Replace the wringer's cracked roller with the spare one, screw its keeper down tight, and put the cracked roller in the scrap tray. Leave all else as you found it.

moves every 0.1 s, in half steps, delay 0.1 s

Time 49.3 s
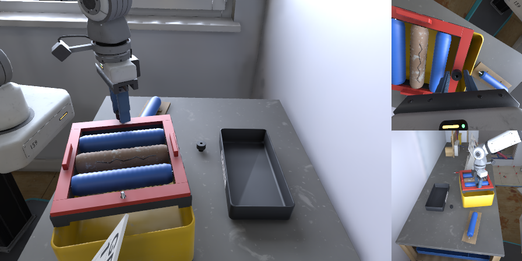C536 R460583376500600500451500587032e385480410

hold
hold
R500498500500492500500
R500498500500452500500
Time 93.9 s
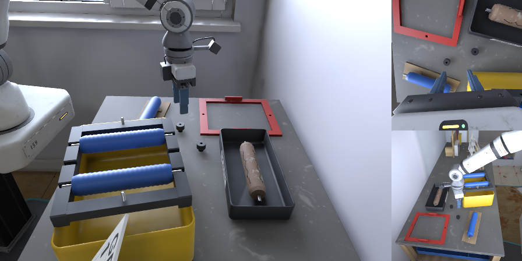C536 R488597411502600500540499408049e408488417

R418502570499396503503
R422508565499402503500
R432518554501416502500
R459524534501448502500
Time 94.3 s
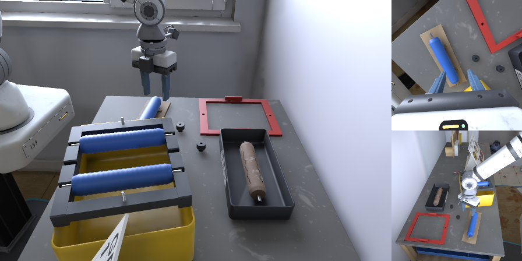C536 R471597425501600499592499460052e395482423

R485528514501478502500
R499520503
R500510500
R497502499
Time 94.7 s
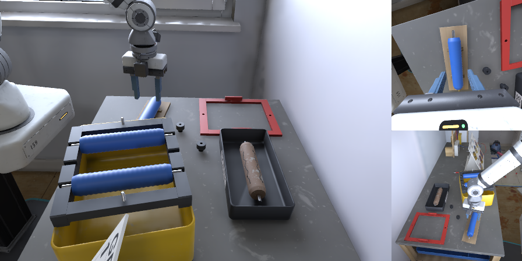C536 R466602430500600500599500484052e395482424

hold
hold
hold
hold
R501520502
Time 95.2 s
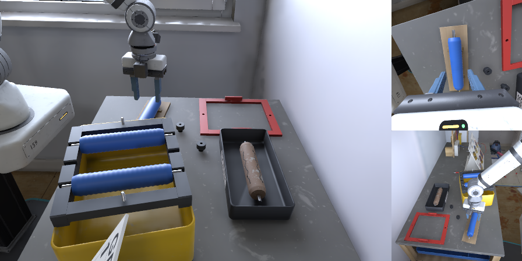C536 R465603430500600500599500483052e395482424

R502540503
R502552503
R501550502
R498544501
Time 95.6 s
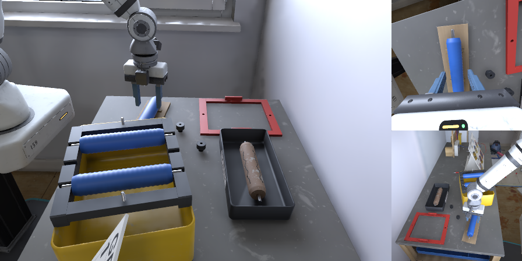C536 R466610430500600500599500483052e400484425

R500538500
R500522500
hold
hold
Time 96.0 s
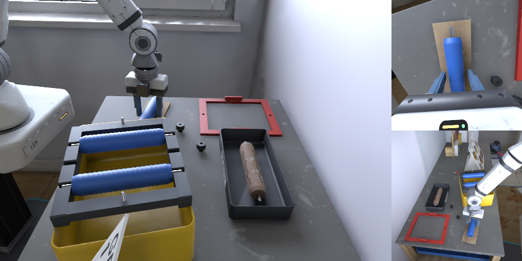C536 R466617430500600500599500483052e405487425

R500498500500500500460
R500500500500500500460
R500500500500500500460
R500500500500500500460
